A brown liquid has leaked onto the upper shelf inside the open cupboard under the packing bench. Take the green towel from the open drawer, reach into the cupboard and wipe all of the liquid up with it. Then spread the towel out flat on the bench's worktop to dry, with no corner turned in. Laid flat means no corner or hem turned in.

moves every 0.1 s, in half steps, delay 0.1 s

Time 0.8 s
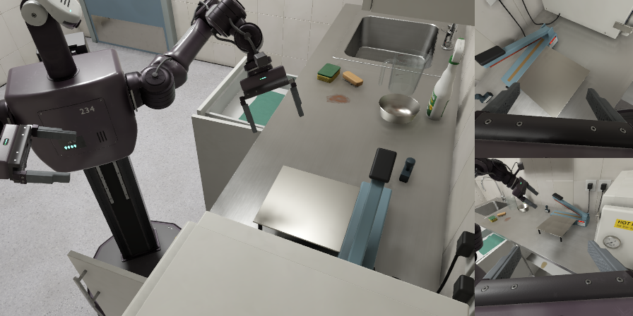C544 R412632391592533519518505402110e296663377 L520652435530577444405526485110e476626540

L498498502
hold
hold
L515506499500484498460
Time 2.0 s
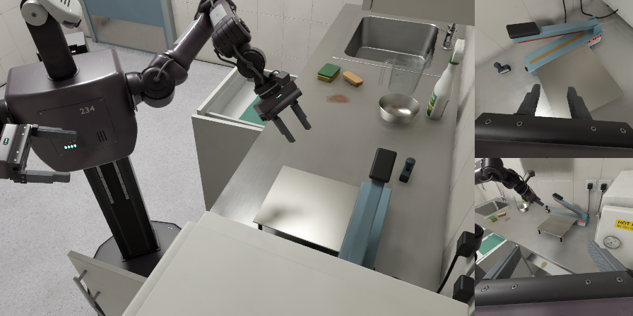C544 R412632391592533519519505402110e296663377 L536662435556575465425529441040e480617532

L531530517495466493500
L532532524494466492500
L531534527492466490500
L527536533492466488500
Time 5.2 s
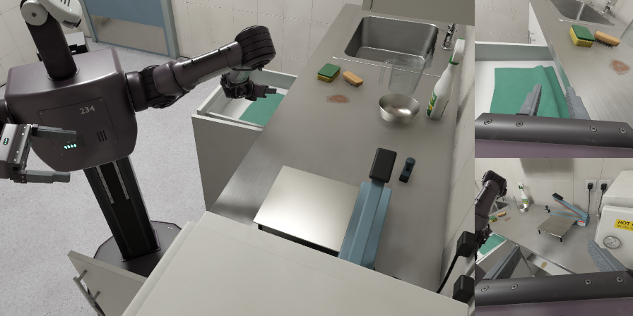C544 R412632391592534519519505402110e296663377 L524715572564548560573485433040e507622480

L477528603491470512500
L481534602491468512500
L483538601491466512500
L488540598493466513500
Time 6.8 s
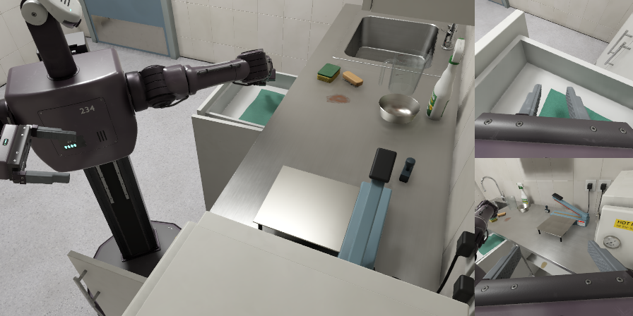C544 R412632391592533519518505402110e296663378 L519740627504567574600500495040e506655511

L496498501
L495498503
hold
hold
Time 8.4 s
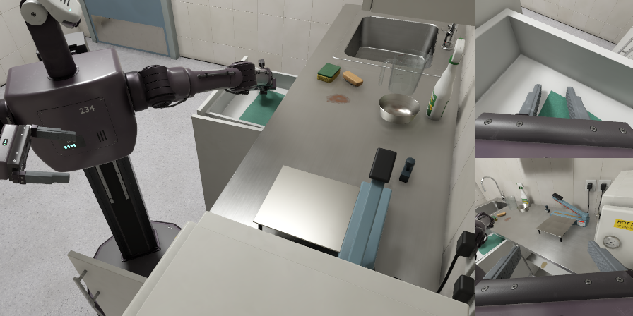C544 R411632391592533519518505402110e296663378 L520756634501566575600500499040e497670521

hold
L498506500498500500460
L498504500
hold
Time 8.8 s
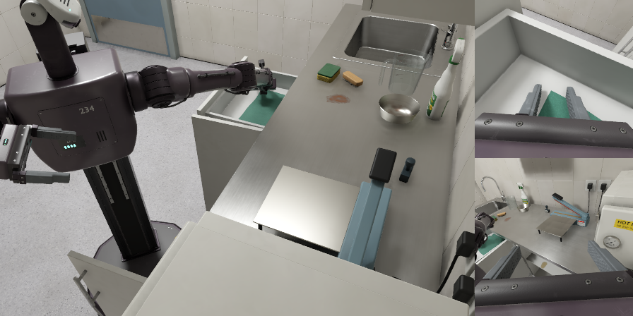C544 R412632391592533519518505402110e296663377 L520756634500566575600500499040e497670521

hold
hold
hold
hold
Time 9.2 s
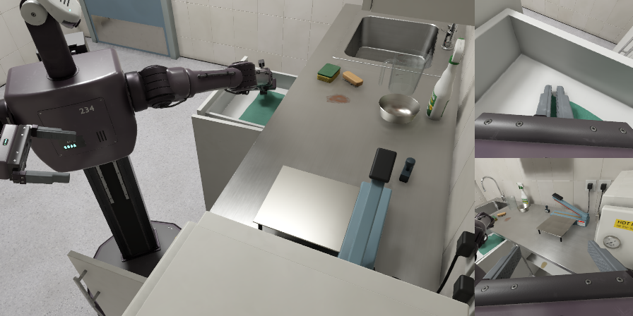C544 R412632391592533519519505402110e296663377 L520756634500567575600500499002e497670521

hold
L510488482495514495500
L523470462490528492500
L525454452492534490500
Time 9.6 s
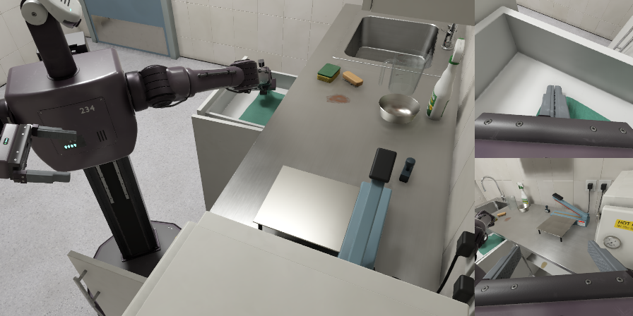C544 R412632391592534519519505402110e296663377 L523753630510569571599497489000e501664518

L518450447494536490500
L515452442496536491500
L514452440500536490500
L510452430502536490500
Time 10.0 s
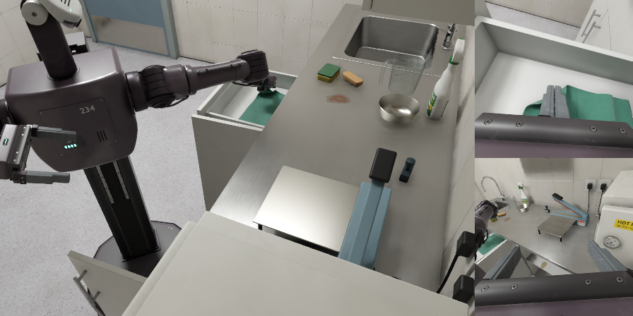C544 R412632391592533519518505402110e296663378 L526744619531569565593490466000e506655511

L504452429504534493500
L500468455503520497500
hold
hold
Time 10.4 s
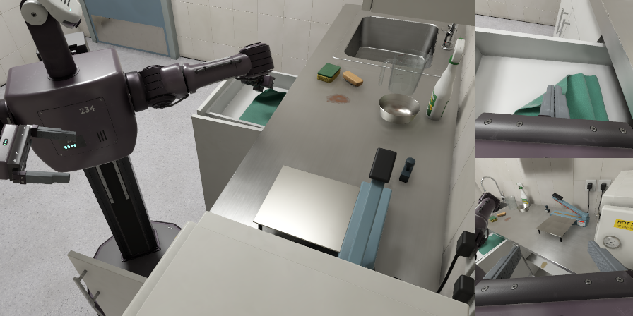C544 R412632391592533519518505402110e296663378 L528735606546566559585487448000e508645504

hold
hold
hold
hold
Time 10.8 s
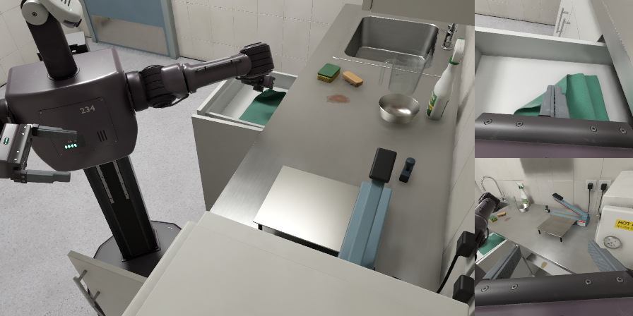C544 R412632391592534519519505402110e296663377 L528736607546567559585487448000e508646504

L498498500
hold
hold
hold
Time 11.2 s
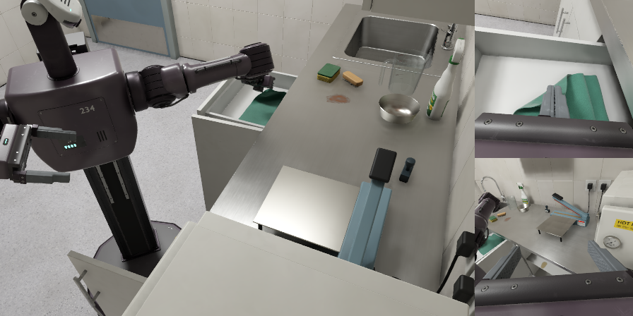C544 R412632391592534519518505402110e296663378 L528736607546567559585487448000e508645504

L495474460504514501500
L491450420506528501500
L491438406503530503500
L491440406501528506500
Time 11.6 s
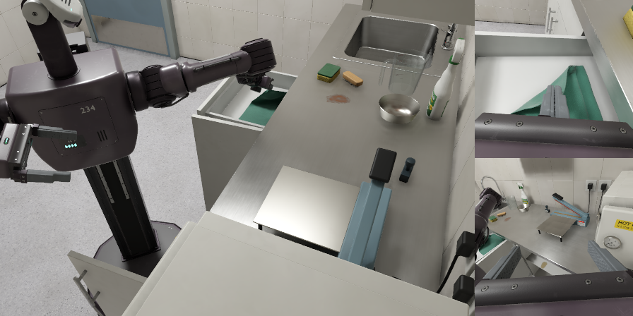C544 R412632391592534519518505402110e296663378 L527729595552566554578490438000e509640499

L490442408500528510500
L490446408497526512500
L487452403495526513500
L484458398494528517500e486454444
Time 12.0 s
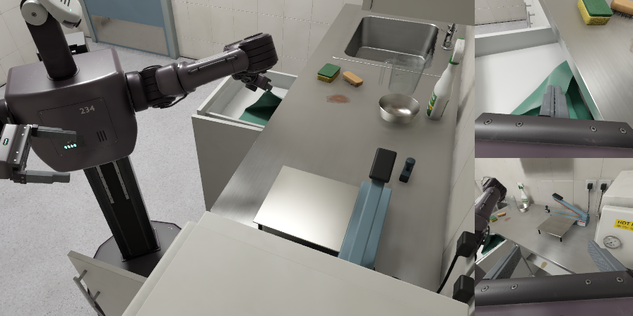C544 R412632391592534519518505402110e296663377 L525717574557570543565495424000e509630486

L479466395494530517500e481450447
R496498501 L475476394492530517500
L471490393492532517500
L467504394495532515500
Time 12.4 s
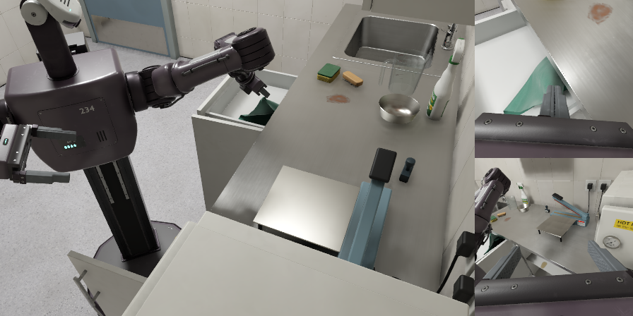C544 R412632391592533519518505402110e296663378 L520711551555579528547499412000e506620474

L462520397495532513500e480472471
L459532400495534513500e480468489
L458544406493534511500
L457550417494530507500
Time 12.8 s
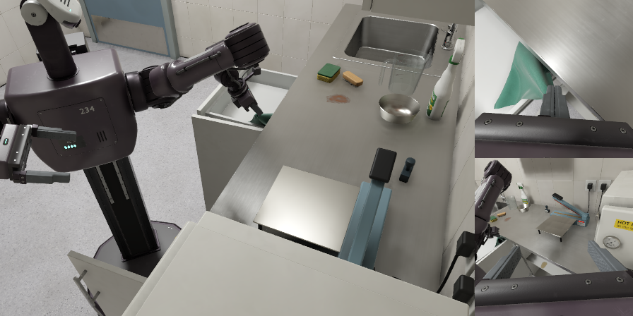C544 R412632391592534519519505402110e296663377 L512716528551585512524499403000e502614467

L467542439497522503500e508514510
L478530462500514502500e513526499
L484524472500510502500e520550486
L483522474498510502500e527580469
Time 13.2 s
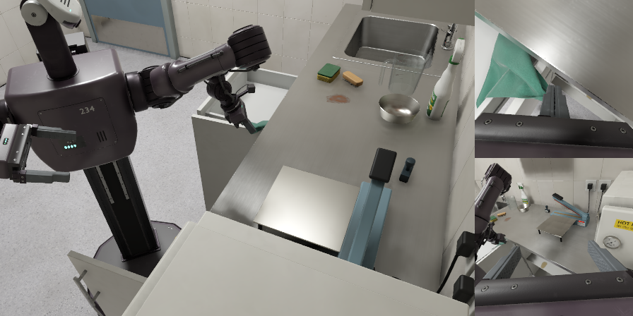C544 R412632391592533519519505402110e296663377 L506725516550586503509498400000e503616469

L483524476498510502500e526592467
L476536468498514502500e520572494
L467550454496520501500e517542526
L462562442498522500500
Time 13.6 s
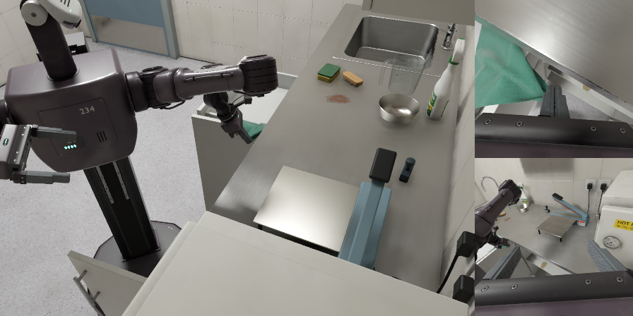C544 R412632391592534519518505402110e296663377 L502732509549587497499497400000e509633465

L459570435498524498500e512506585
L460574433498526498500e506512620
L461578436498526498500e497536633
L463580438497524497500e492568619
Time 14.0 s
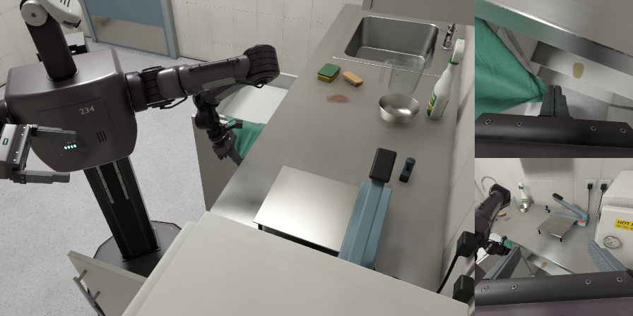C544 R412632391592533519519505402110e296663377 L492751493549586486478496402000e511640492

L464580441497524495500
L469580446497522493500
L475578447498520491500
L483580449497518487500
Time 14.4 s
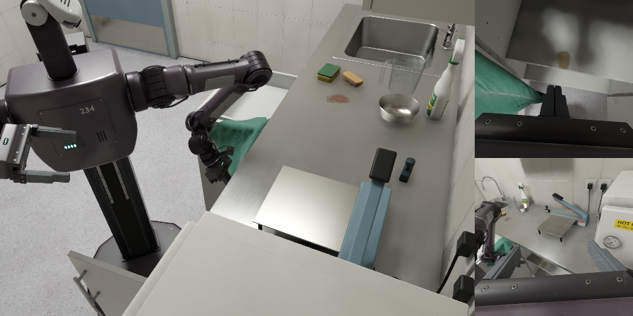C544 R412632391592534519519505402110e296663377 L487767481550583477464496407000e507656508

L495582452494514482500
L516568465493508476500
L539546480493500470500e440578531
L537524492493496478500e454548522
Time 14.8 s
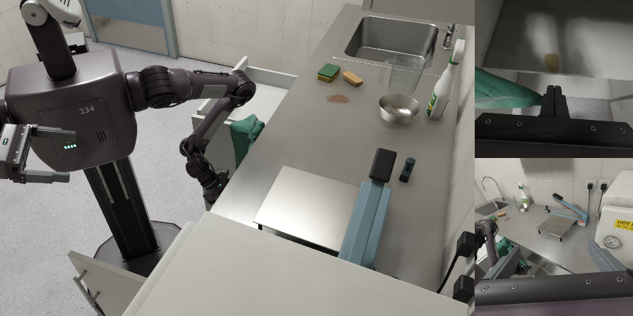C544 R412632391592534519519505402110e296663377 L489783472561573469456499410000e494679520

hold
hold
hold
hold
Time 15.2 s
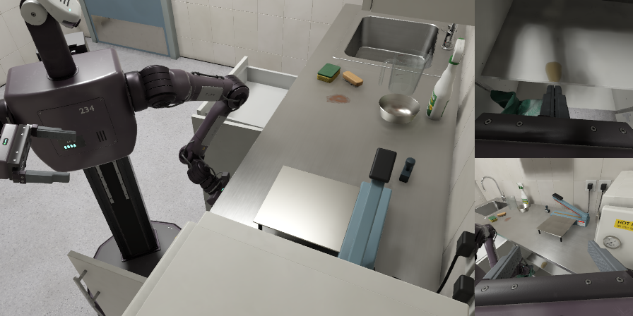C544 R412632391592533519519505402110e296663377 L492785471566568469457500410000e489685523

hold
L500498502
L502498502
L502498502500500498500
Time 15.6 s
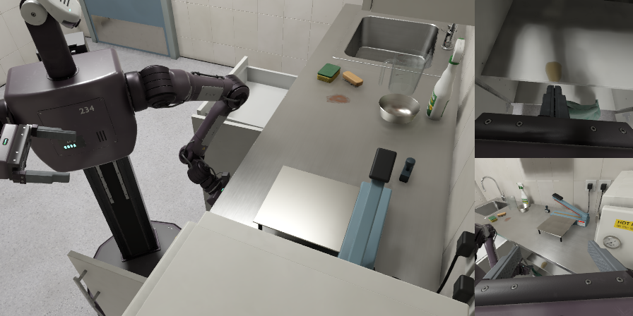C544 R412632391592533519519505402110e296663377 L492785472566568469457500410000e489684523

hold
hold
hold
hold
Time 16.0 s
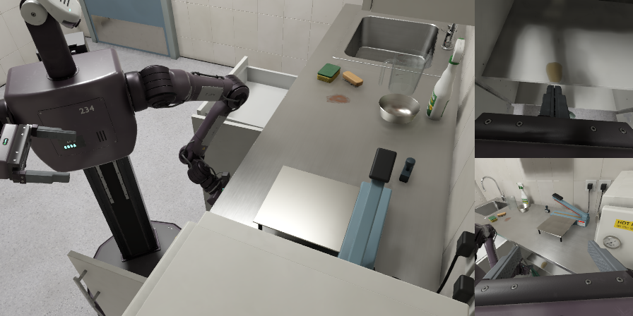C544 R412632391592533519519505402110e296663377 L493785472566568469457500410000e489685523

hold
hold
hold
hold
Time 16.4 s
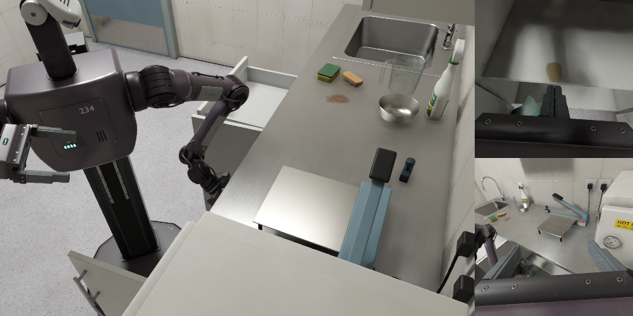C544 R412632391592533519519505402110e296663377 L493785472566568469457500410000e489685523

hold
hold
hold
hold
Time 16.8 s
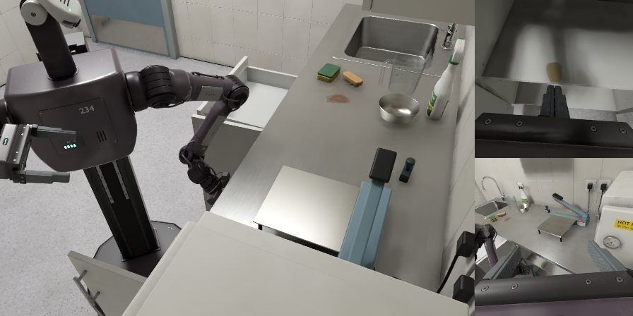C544 R412632391592533519519505402110e296663377 L493785472566568469457500410000e489685523

hold
hold
hold
hold
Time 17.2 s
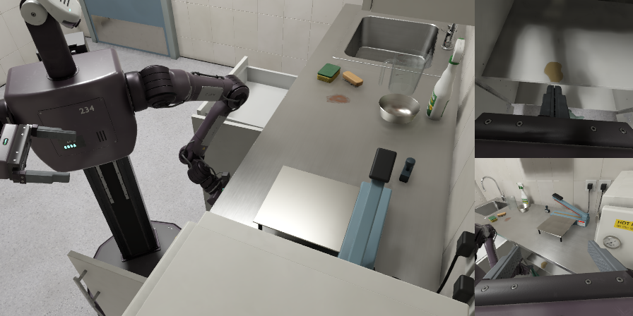C544 R412632391592533519519505402110e296663377 L493785472566568469457500410000e489685523

hold
hold
hold
hold
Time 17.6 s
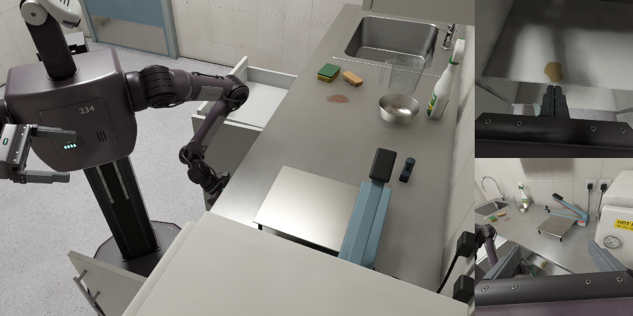C544 R412632391592533519519505402110e296663377 L493785472566568469457500410000e489685523

hold
hold
hold
hold
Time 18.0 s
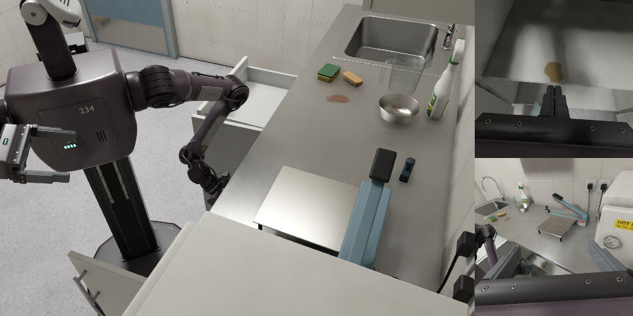C544 R412632391592533519519505402110e296663377 L493785472566568469457500410000e489685523

hold
hold
hold
hold
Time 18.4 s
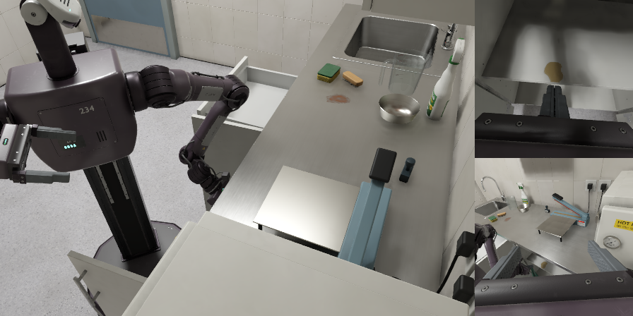C544 R412632391592533519519505402110e296663377 L493785472566568469457500410000e489685523

hold
hold
hold
hold
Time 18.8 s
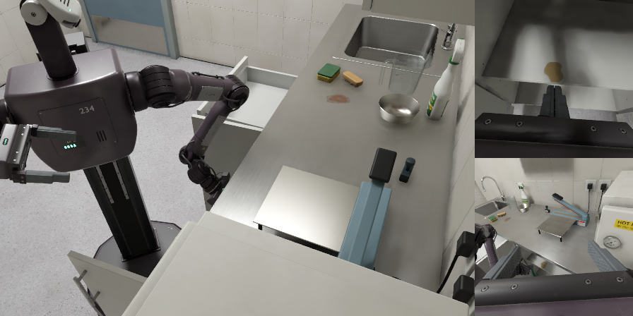C544 R412632391592533519519505402110e296663377 L493785472566568469457500410000e489685523

hold
hold
hold
hold
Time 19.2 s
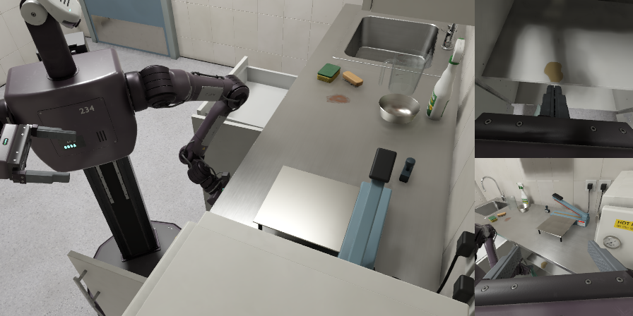C544 R412632391592533519519505402110e296663377 L493785472566568469457500410000e489685523

hold
hold
hold
hold
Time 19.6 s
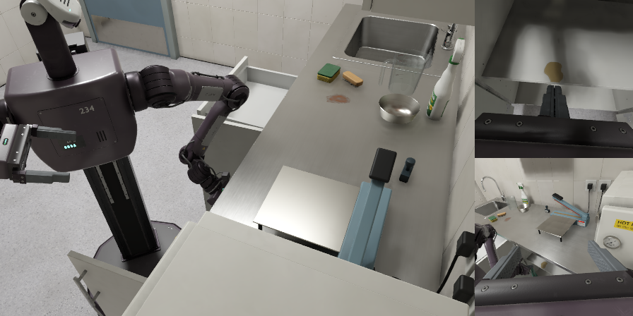C544 R412632391592533519519505402110e296663377 L493785472566568469457500410000e489685523

hold
hold
hold
hold
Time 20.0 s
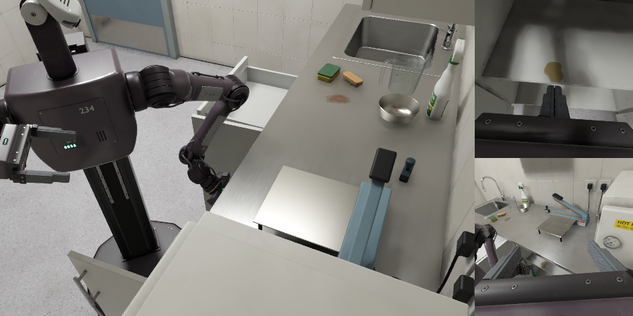C544 R412632391592533519519505402110e296663377 L493785472566568469457500410000e489685523

hold
hold
hold
hold
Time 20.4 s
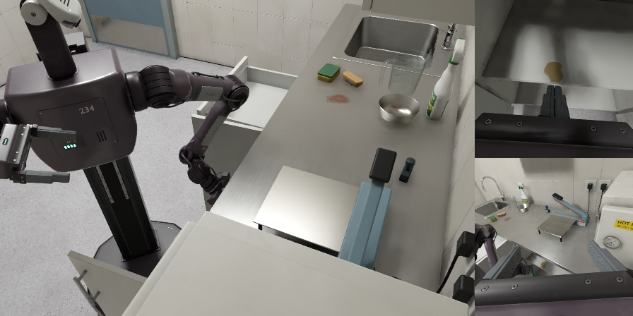C544 R412632391592533519519505402110e296663377 L493785472566568469457500410000e489685523

hold
hold
hold
hold
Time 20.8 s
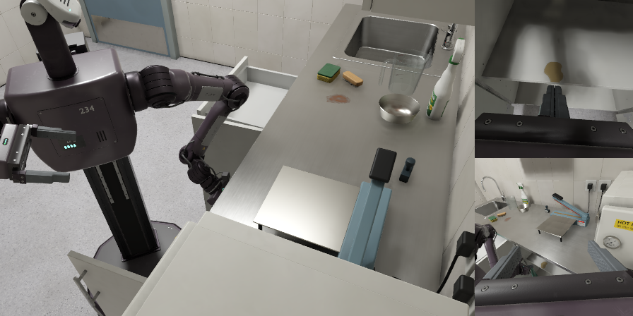C544 R412632391592533519519505402110e296663377 L493785472566568469457500410000e489685523

hold
hold
L523528489
L548558478498500500500
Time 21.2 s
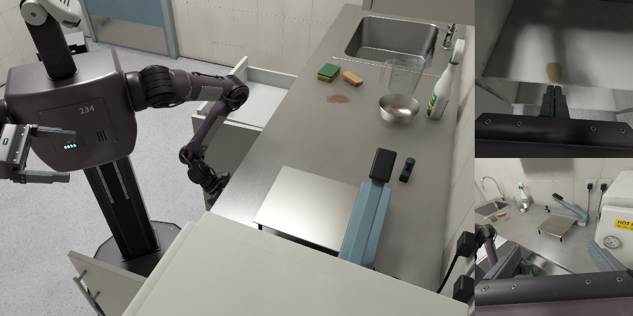C544 R411632391592533519519505402110e296663377 L495787471566568469457500410000e489685522

L558566472
L555566474500500498500
L555564474500500498500
L553564475498500500500
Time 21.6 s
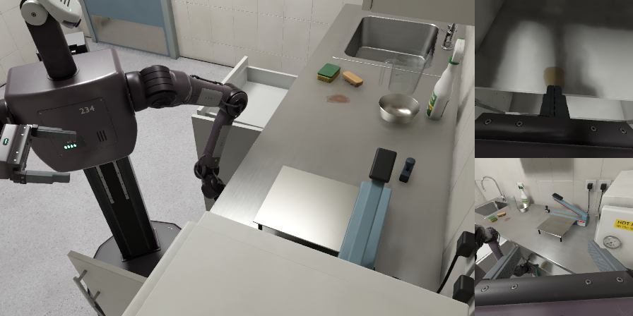C544 R412632391592534519518505402110e296663377 L506801465567567468457500410000e487690520

L558560472498500498500
L561552467499500496500
L568534462497500495500
L574518461497500495500
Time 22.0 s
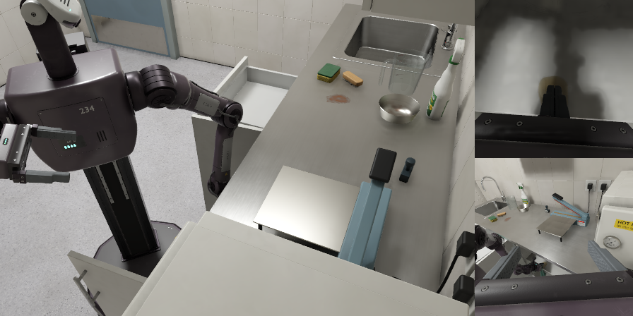C544 R412632391592534519518505402110e296663377 L520814458569565467457500410000e483700514

L579508460497500493500
L583500459495500493500
L583496459495500493500
L583496461498500491500
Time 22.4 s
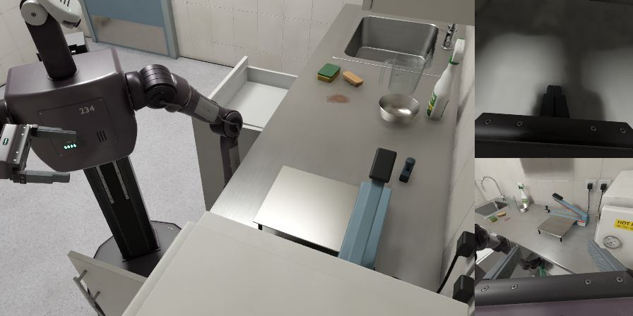C544 R412632391592534519518505402110e296663377 L538815449572560466457500410000e482704506

L581498461498500491500
L577496458495500493500
L554496453497500495500
L523496454499500496500
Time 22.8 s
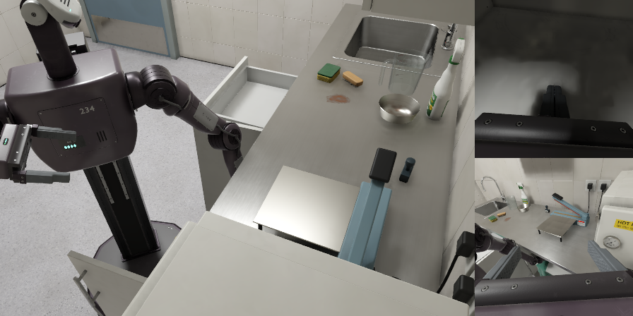C544 R412632391592534519518505402110e296663377 L555815440575555464457500410000e481709494

L474498480500500500500
L435496508501500504500
L413500530503500507500
L412498534503500507500
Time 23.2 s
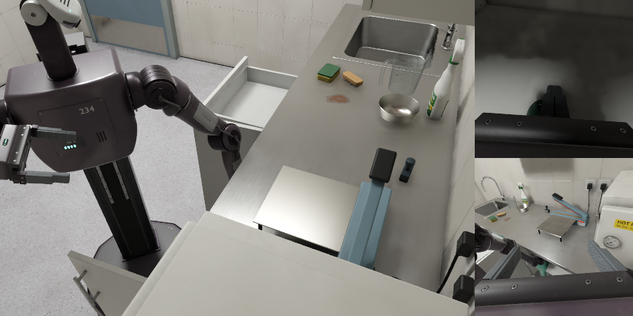C544 R412632391592533519518505402110e296663377 L547815437575556464457500410000e481710493

L412498535505500507500
L412500535505500507500
L412500535505500507500
L420500537503500507500
